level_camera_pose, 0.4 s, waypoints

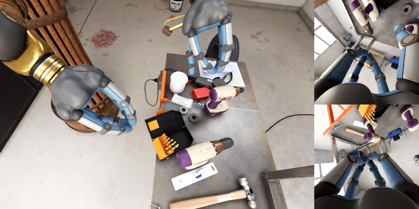R -58 352 151, 71 64 -28, 70 -69 18, 0, tips 0 -2 174, 14 0 180, 0 13 179, -14 0 180. L 191 304 313, 36 69 -63, -40 72 56, 101, tips 0 110 179, 10 2 178, 0 -11 178, -9 2 178. Camera 702, 5 86 51, 100 -6 0
R486588288571564472570431518000t500500500i500500500m500500500r500500500 L548576328536569437460572556101t500500500i500500500m500500500r500500500

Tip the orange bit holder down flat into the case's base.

R496586285580559488554439558000t500497502i491500496m500493496r509500496 L551572318541559430467581549086i496498498m500505498r504498498
